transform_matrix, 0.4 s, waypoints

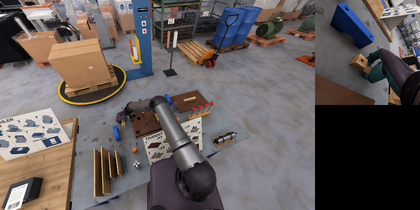R 562 441 818, 20 6 -98, -30 95 0, 25, tips 15 26 124, 24 65 126, 6 66 125, -10 40 62, -21 39 56. Base. Camera 20 152 1701, 63 -4 -77, -6 -100 0
matrix: -0.933 -0.299 0.198 0.562 -0.292 0.954 0.064 0.441 -0.208 0.002 -0.978 0.818; gripper: 0.025; thumb: 0.015 0.026 0.124; index: 0.024 0.065 0.126; middle: 0.006 0.066 0.125; ring: -0.010 0.040 0.062; little: -0.021 0.039 0.056
base: 0.000 0.000 0.000

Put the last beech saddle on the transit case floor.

matrix: -0.934 -0.298 0.195 0.561 -0.291 0.955 0.061 0.421 -0.205 0.000 -0.979 0.868; gripper: 0.010; thumb: 0.017 0.045 0.119; index: 0.022 0.054 0.123; middle: 0.005 0.057 0.122; ring: -0.010 0.040 0.059; little: -0.021 0.040 0.053
